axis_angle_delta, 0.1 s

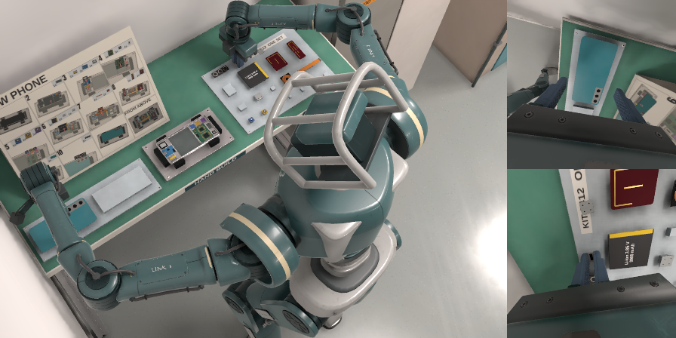R 553 -240 13, -1 -2 -100, -100 6 1, 10. L 509 432 76, 0 0 -100, 99 -16 0, 88. Base. Camera -268 618 1725, 29 -34 -90, -71 -70 4

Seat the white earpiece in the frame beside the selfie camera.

right position: -0.1 0.1 1.3; rotation: 0.00 0.00 1.00 0.5; gripper: 0.7
